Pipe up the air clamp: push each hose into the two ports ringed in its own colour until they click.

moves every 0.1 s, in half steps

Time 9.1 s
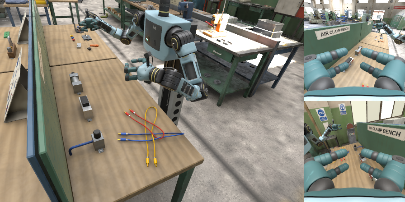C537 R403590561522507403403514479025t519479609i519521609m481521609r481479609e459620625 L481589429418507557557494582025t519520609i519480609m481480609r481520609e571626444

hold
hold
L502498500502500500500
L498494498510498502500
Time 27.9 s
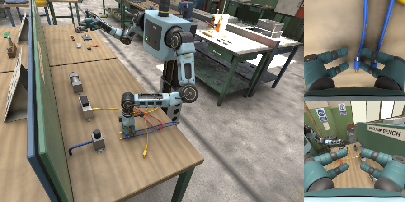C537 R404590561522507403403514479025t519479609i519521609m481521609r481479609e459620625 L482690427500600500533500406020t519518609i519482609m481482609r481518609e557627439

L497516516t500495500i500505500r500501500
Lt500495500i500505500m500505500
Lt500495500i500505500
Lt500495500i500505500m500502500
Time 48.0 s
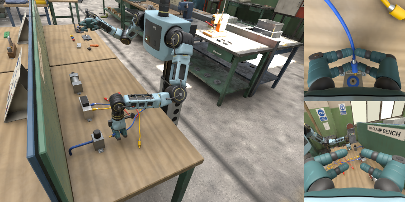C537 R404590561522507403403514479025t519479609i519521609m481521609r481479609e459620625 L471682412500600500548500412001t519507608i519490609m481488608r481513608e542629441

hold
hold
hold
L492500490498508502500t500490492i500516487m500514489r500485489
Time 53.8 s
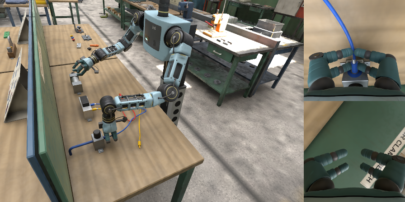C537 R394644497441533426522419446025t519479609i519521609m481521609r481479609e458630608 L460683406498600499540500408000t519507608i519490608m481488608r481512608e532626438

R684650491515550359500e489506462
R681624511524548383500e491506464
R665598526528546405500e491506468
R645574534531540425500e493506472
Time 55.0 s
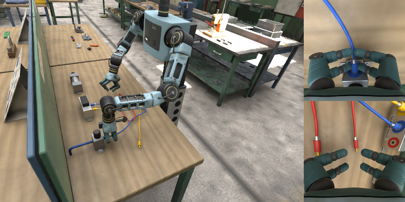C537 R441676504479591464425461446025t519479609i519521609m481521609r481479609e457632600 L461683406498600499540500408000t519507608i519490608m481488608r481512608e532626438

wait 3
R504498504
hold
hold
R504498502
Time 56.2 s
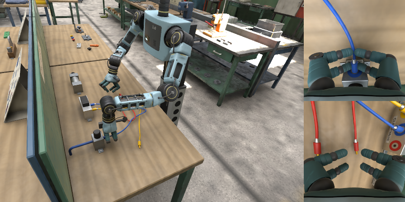C537 R441677501483593468425467443025t519479609i519521609m481521609r481479609e456632596 L461683406498600499540500408001t519508607i519490608m481488608r481513608e532626438

R506526448527486477500 Lt500513501i500489500m500491501r500508501
R504530456529484473500 Lt500514502i500488501m500491501r500509501
R505534466527484473500 L504496502t500507501m500492501r500507501
R503538478525484473500 L504484504i500497501m500497501r500503501
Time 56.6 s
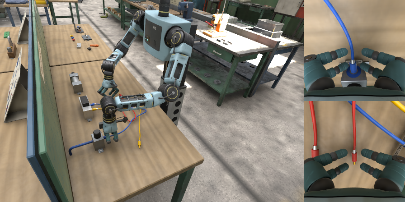C537 R442683494499598483427487433025t519479609i519521609m481521609r481479609e454632581 L461682406498600499540500408026t519521609i519479609m481478609r481521609e532626438

R501542486521486477500 L506472506m500500501
R500540494515490483500 L516460509494498506500m500501500r500499500e528508503
R500536498t500505500i500495500m500495500r500505500 L529456513488494512500r500499500
R502526502 L539458515481490521500
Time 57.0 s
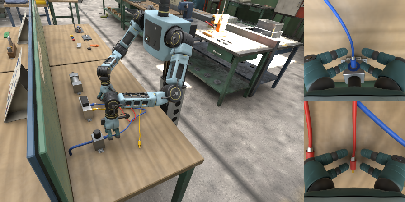C537 R442689492509599491430500428020t519482609i519518609m481519609r481481609e453630572 L463677407494600495541498409026t519521609i519479609m481479609r481521609e536627439

R502518502t500505500i500495500m500495500r500505500 L545464514477486527500
Rt500505500i500495500m500495500r500505500 L547470514473486531500
Rt500505500i500495500m500495500r500505500 L548474512473484533500
Rt500505500i500495500m500495500r500505500 L560478512475482529500
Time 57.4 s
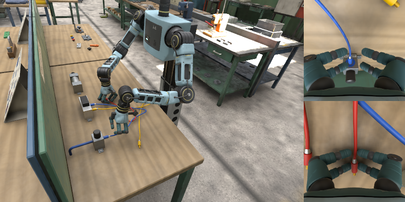C537 R443691492509599491430500428008t519488609i519513609m481514609r481486609e454630572 L471672408478595479550493413026t519521609i519479609m481479609r481521609e553630442

Rt500505500i500495500m500501500r500499500 L576480511479478525500
Rt500505500i500495500 L598486510487472517500e610496546
Rt500505500i500494500 L614496508494468508500e604492552
Rt500501499i500498499m500499500r500501500 L622512505498464502500
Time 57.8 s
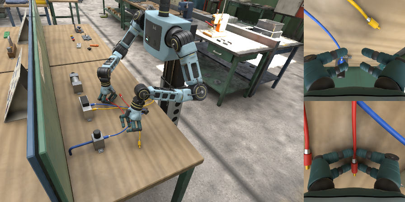C537 R443691492509599491430500428003t519491611i519511611m481514609r481486609e454630572 L486670409473591469563492422026t519521609i519479609m481479609r481521609e571629448

Rt500505496i500493494m500493497r500507497 L622528503500462500500
Rt500509492i500487489m500488492r500512492 L604542504502466500500
R500500504t500511491i500484487m500485490r500515490 L580546503502470502500
R500492504m500486490 L550536504506462508500
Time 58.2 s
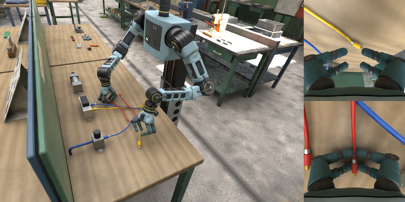C537 R443691492509599491430500428002t519492610i519510610m481512608r481488608e454630572 L502676409478591466576494435026t519521609i519479609m481479609r481521609e583627458

R500480504500500502500 L524520503511446518500
R502458502508500510500 L510508504517424527500
R502442500517496517500 L502502502521410533500
R504448500515476517500 L502500504521408533500e447544574
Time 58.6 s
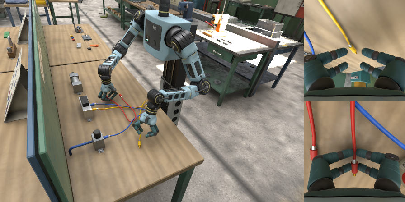C537 R443685492503600496431500428002t519492610i519510610m481512608r481488608e453629571 L504678409479591466595511471026t519521609i519479609m481479609r481521609e581632468

R502468500509450514500 L500498502519416531500
R502486502504420506500 L500498504513440522500
R500496502502400502500 L500498504
R500498502502396500500
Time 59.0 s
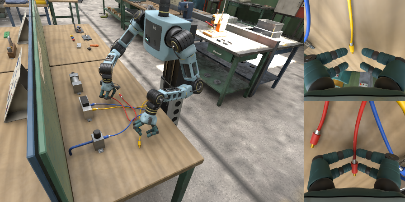C537 R443682492500600500467499405002t519492610i519510610m481512608r481488608e449626569 L504678409479591465597524504026t519521609i519479609m481479609r481521609e575636476

R498498502500402500500
R488492496500420500500
R474484491500436500500
R461486487500448500500
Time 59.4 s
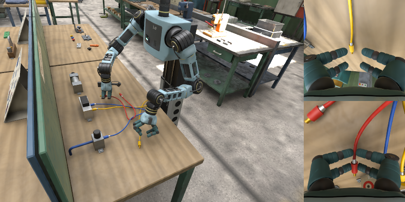C537 R440681491500600500511500401002t519492610i519510610m481512608r481488608e445623568 L504678409479591465597524504026t519521609i519479609m481479609r481521609e574637477

R459492488500452500500
R459498486500452500500
R461504485500452500500
R465506487498460500500
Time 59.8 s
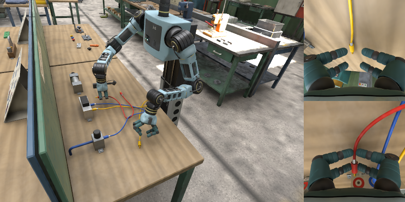C537 R434681488500600500537500407002t519492610i519510610m481512608r481488608e443619565 L504678409479591465597524504026t519521609i519479609m481479609r481521609e574636477

R472508489498470500500
R482506495498482500500
R492502498
hold
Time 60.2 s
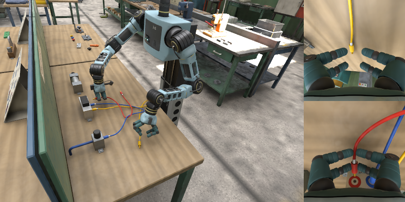C537 R431682487500600499547499412002t519491610i519510610m481512608r481488608e442618563 L504678409479591465597524504026t519521609i519479609m481479609r481521609e574636477

hold
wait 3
R500500504500498500500 L498498504
hold
L498498504
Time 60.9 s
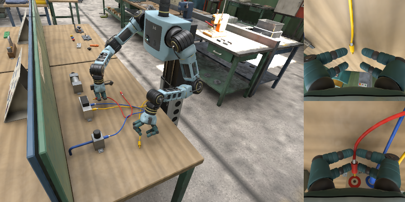C537 R431682487500600499547500412002t519491610i519510610m481512608r481488608e442618563 L504678410479591465597524504026t519521609i519479609m481479609r481521609e574637477

hold
hold
R490498496502502498500t500514487i500480481m500482484r500518484
R478496491504502494500t500515486i500479479m500480482r500520482
R471496487
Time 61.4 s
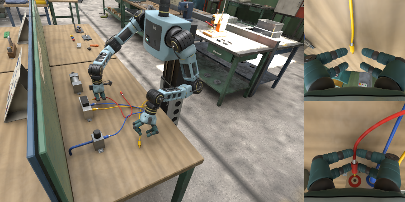C537 R429682486502600501547500411002t519492609i519510609m481512608r481488608e442617561 L504678410479591465597524504026t519521609i519479609m481479609r481521609e574637477

R471498487m500480481
R476498489
R482498493i500479479
R486500495
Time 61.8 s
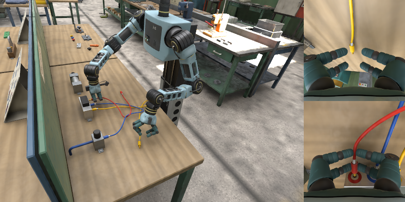C537 R425682484503600501546500411002t519492609i519510609m481512608r481488608e443615557 L504678409479591465597524504026t519521609i519479609m481479609r481521609e574637477

R488502496
R488502494
R486500495
R480498491
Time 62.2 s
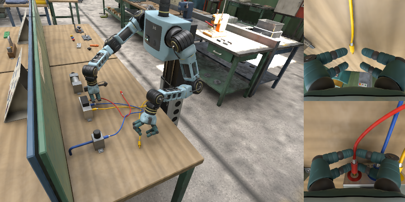C537 R423682483503600501546500411002t519492609i519510609m481512608r481488608e443614555 L504678410479591465597524504026t519521609i519479609m481479609r481521609e574637477

R472496489
R465496485
R465498485
R467498487
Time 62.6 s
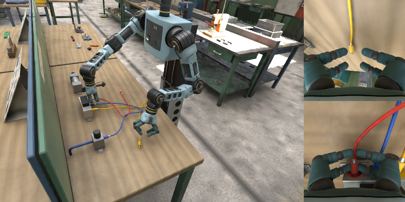C537 R420682481503600502546500411002t519492609i519510609m481512608r481488608e444611550 L504678410479591465597524504026t519521609i519479609m481479609r481521609e574637477

hold
hold
R478496493
R486496497
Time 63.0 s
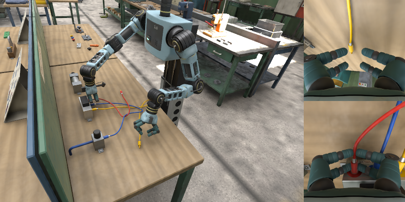C537 R420682481502600501546500411002t519492609i519510609m481512608r481488608e445611550 L505677410479591465597524504026t519521609i519479609m481479609r481521609e574637477

R496496502
R500496504r500520481
R504496506
R504496506502500498500
